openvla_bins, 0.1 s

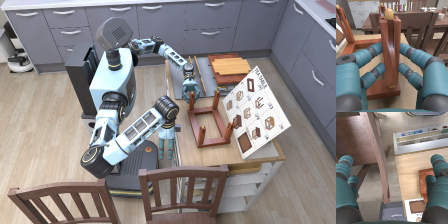R -3 131 1001, 0 66 75, 6 -75 66, 112, tips 19 -66 131, 19 66 131, -19 66 131, -19 -66 131. L 132 -72 1342, 2 84 -54, -100 4 1, 18, tips 18 15 130, 19 -19 131, -19 -17 131, -19 17 131. Base. Camera 1076, 0 -66 -75

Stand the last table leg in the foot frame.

128 128 128 128 128 128 255 128 128 128 128 128 128 128 128 128 128 128 128 128 128 128 128 128 128 6 128 128 128 128 128 128 128 128 128 128 128 128 128 128 128
